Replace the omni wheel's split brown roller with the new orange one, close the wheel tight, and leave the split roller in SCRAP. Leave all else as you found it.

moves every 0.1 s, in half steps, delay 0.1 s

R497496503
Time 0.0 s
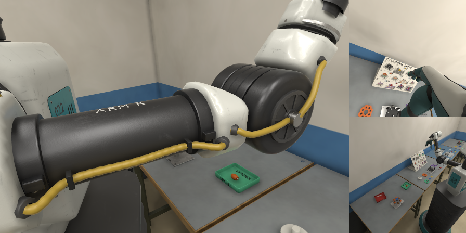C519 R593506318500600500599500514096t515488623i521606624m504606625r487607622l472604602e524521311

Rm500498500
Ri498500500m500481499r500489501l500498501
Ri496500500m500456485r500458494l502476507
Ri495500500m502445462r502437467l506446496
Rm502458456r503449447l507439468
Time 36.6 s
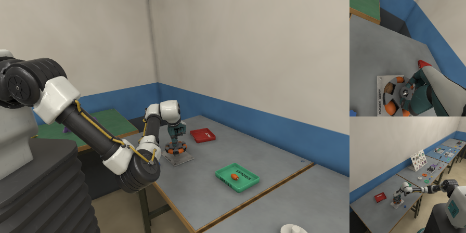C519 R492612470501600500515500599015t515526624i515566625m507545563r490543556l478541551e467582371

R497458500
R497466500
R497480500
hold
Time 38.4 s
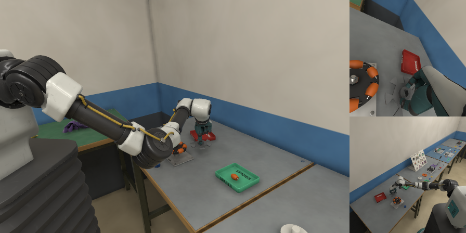C519 R523618475499600500515500599015t515526624i515566625m507545563r490543556l478541551e476573385

R501536499
R499518499
R499508499t501512497i502488497
Rt500504499i500496499
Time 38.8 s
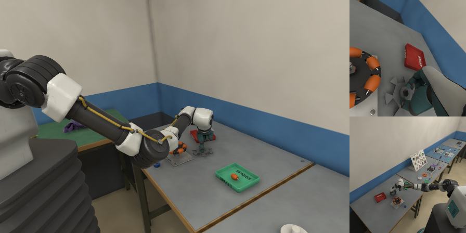C519 R524626475500600500515500599015t515526624i515566625m507545563r490543556l478541551e474575388

R497496500t500499500i500501500
R496494499t500497500i500503500
Rt500496500i500504500
hold
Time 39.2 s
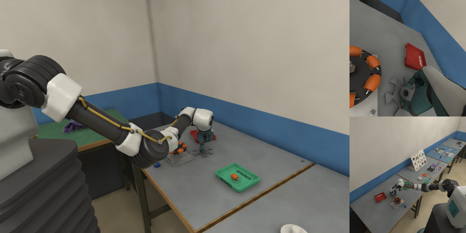C519 R524627475500600500515500599018t515524624i515568625m507545563r490543556l478541551e473575388

Rt500499500i500503500m500499502r500499502l500499501
R497494500m500499506r500498504l500499503
R497480500m500499508
R493464499i500499500m499500509r500498509l501498507
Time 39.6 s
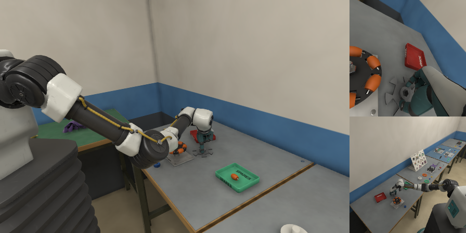C519 R524627475500600500515500599022t515521624i515572625m507544565r490542557l478541552e474575388

R477440495t501505499i501494499m499500505r500499506
R459424492t501500500i500499500m500500503r500500505l501499505
R443418488498494496500t501506499i501494499l501500501
R436430487497484492500t500499501i500502501l500500501
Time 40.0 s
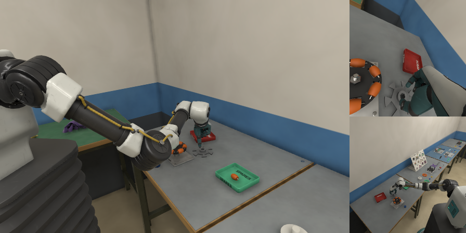C519 R520616475500600500515500599017t515524624i515569625m506543573r490540565l478539559e476574383

R434452488492466482500
R443480491489450474500
R447494492488440469500i500501500
R449498491489434468500
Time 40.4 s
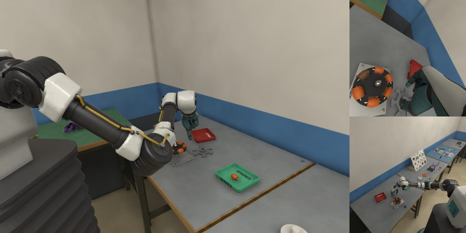C519 R508606472513599497494504600019t515523624i515571626m507543574r490540566l478539560e476574378

R449500491490434469500
R449500488492434468500
R449500488492434468500
R450498486493434469500
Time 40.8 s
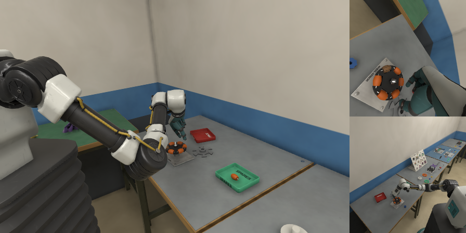C519 R499607471536593502452517586019t515523625i515571626m507543574r490540566l478539560e472578378

R450498486495432470500
R450500486496432469500
R451500485498432470500
R451500485498432470500
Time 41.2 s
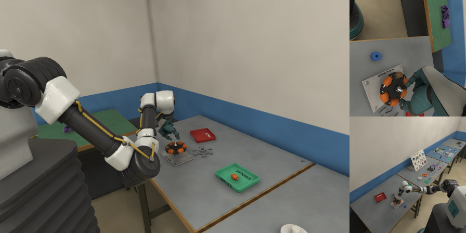C519 R488607468552582523421537550019t515523625i515571626m507543574r490540566l478539560e464584376

R454500485498432470500
R457504487499436472500
R469514493501450479500
R482526499501466487500
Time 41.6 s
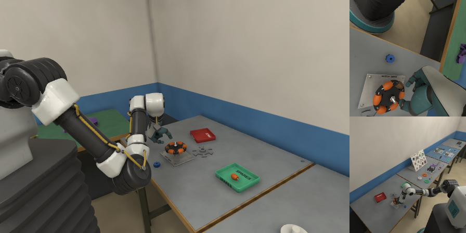C519 R480607466553573544416552514019t515523625i515571626m507543574r490540566l478539560e459587375

R493530504500482494500
R499528504
R500516503
hold
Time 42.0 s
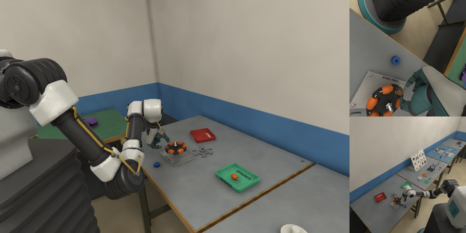C519 R478613467549570553418557501019t515523625i515571626m507543574r490540566l478539560e455590374

hold
hold
R502504504
R505512510500500497500
R506518511
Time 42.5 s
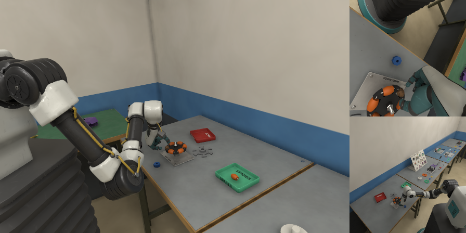C519 R478614467549570552418557501019t515523625i515571626m507543574r490540566l478539560e454590374

R506518511
R506514508
R504510507
hold
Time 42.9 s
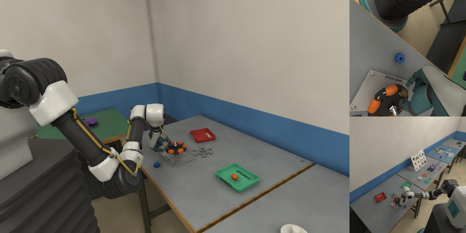C519 R480618469550569552418558501019t515523625i515571626m507543574r490540566l478539560e452591376

hold
hold
Rt500506500i500494500
hold
Rt500506500i500494500
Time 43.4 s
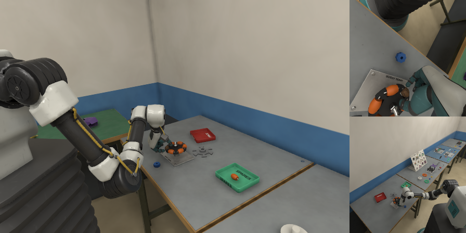C519 R481619470550569552418558501018t515524625i515570626m507543574r490540566l478539560e452591376

Rt500505500i500494500
Rt500504500i500493500
Rt500505500i500498500
Rt500504499i500494498
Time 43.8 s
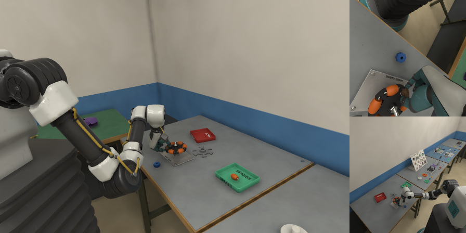C519 R481619470550569552418558501009t515530625i515564626m507543574r490540566l478539560e452591376

Rt501508497i502490496m500500498r500500498l501501498
Rt501512496i502486495m500500497r500500497l501501497
Ri502487496m500500497
Rm500500497r500500497l501500497
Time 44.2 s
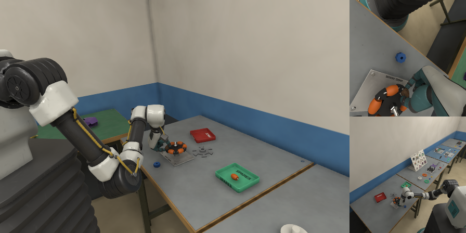C519 R481619470550569552418558501007t515531624i515563625m507543572r490541564l479539558e452591376

Rm500500497r500500497
Rm500500497l501500498
Rm500500497r500500497l500500498
hold
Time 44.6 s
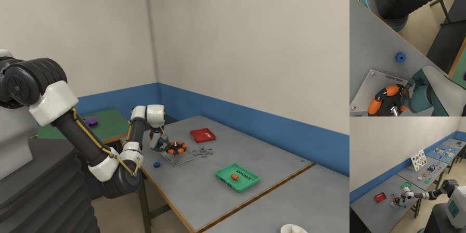C519 R481619470550569552418558501007t515531624i515563625m507544569r490540561l479539555e452591376

R500494500t501511497m500500497r500501497l500500498
R500488500
R499474499m500500497r500501498l500501498
R497456500
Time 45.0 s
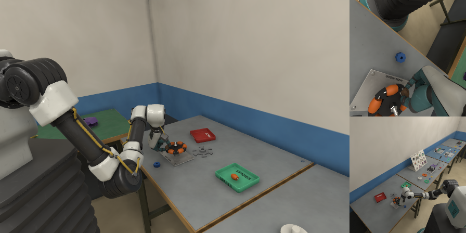C519 R481618470550569552418558501007t515531624i515563626m507544565r490541558l479540553e453591376

R503448506503508503500
R510452515507522504500m500501499r500501499l500501499
R521462528516538506500
R530476539523552510500
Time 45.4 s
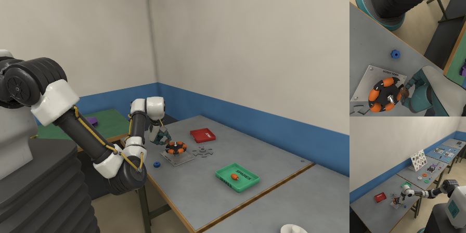C519 R482609471552569551418556508007t515531624i515563626m507544563r490542557l478541551e457589378

R537486545529560513500
R540488545532560516500
R541488547535560516500
R543488548537556516500
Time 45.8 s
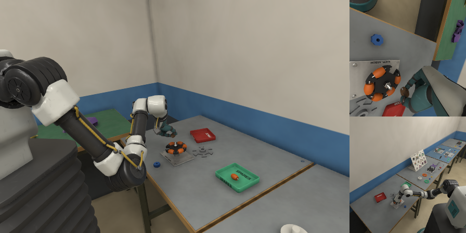C519 R490606479564566540425544549008t515531624i515563626m507545563r490542556l478541551e455589381

R546488551540554518500
R549488551542552523500
R551494550539550528500
R551504550531548537500
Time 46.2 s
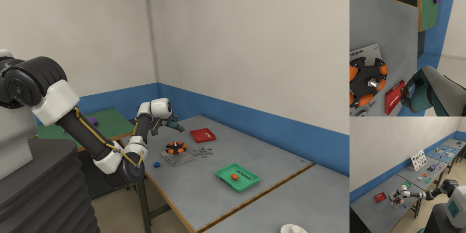C519 R500604488568566531446517583008t515531624i515563626m507545563r490542556l478541551e454589385

R550512549524546544500
R550516549522546547500
R550518546522546547500
R551518545522544550500
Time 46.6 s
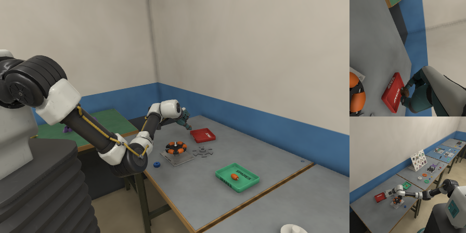C519 R511607498556579523477488597008t515531624i515563626m507545563r490542556l478541551e456586395

R551518545523544552500
R553518543523544549500
R544516538520540543500
R532512527515530533500
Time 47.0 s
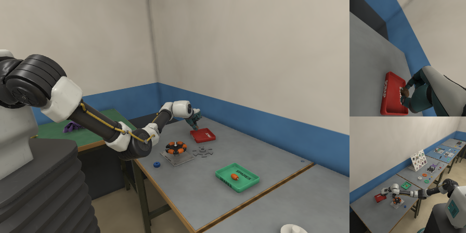C519 R521612508532592523515471595008t515531624i515563626m507545563r490542556l478541551e459578408

R519506515511520521500
R507500504506510508500
R500496500
hold
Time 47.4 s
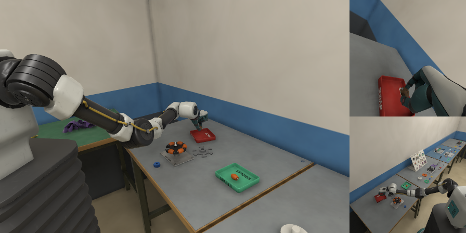C519 R526614512520594527535468588008t515531624i515563626m507545563r490542556l478541551e460573414

hold
R499512499
R499528499
R497544500
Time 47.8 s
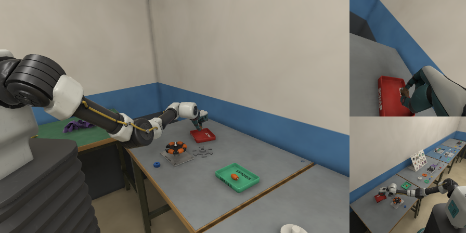C519 R526615512520594527535468588008t515531624i515563626m507545563r490542556l478541551e460573415

R497546500
R496534499
R497516497t501509498i502491498r500501500
Rt500503499i500497499
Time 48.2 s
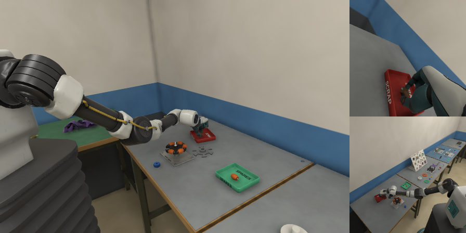C519 R526625513520594527535468588008t515531624i515563626m507545563r490542556l478541551e459572417

Rt500499500i500501500r500499500
Rt500497500i499503500r500499500
Rt500495500i500505500
Rt500494500i500506500m500501503r500499504l500500503
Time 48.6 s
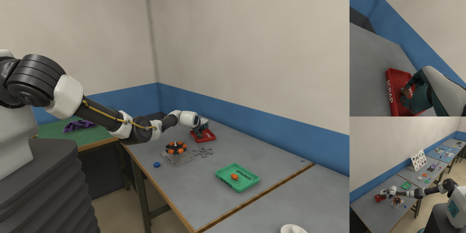C519 R526625513520594527535468588011t515529624i515565626m507545563r490542556l478541551e459571418

Rt500496500i500504500m499499506l500499503
Rm499500507r500499507l501498506
Rm499500506l500499503
R497494497i500499500m500500502r500500504l500500503
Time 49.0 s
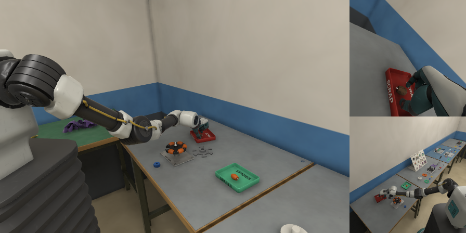C519 R526625513520594527535468588018t515524624i515570626m506544568r490541561l478540554e459571418

Rm500500502l500500502
R498494496m500500502r500500502
Rl501499502
Rt500501500m500500502
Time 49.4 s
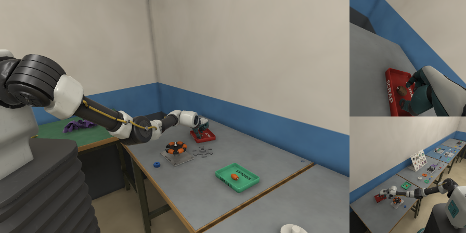C519 R526625512520594527535468588018t515524624i515570626m506544571r490541565l478540558e459572417

Rm500500502
Rl500500501
Rm500500501
hold
